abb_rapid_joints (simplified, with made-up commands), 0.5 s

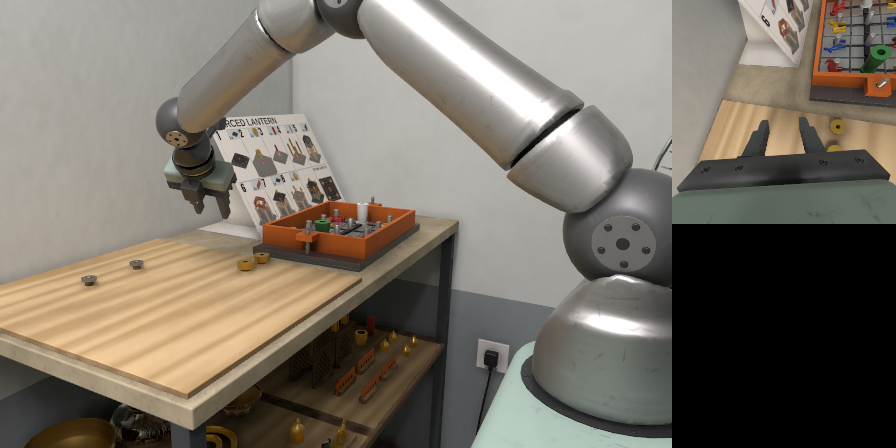R joints 6 47 -1 75 -50 45 -78, 727 -208 111, 28 -60 -75, -95 -28 -13, 42. Torso joints 476. Base. Camera 52 559 328, 46 -86 -24, -88 -47 1
MoveAbsJ [6.1,47.0,-1.4,75.1,-49.8,45.3,-78.5], v10, fine, tool0;
g_MoveTo 42.4;
Set_torso [475.9];
Set_base [0.0,0.0,0.0];

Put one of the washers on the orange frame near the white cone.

MoveAbsJ [1.5,60.1,6.2,49.7,-46.1,58.4,-96.9], v300, fine, tool0;
Set_base [-0.1,0.0,0.0];
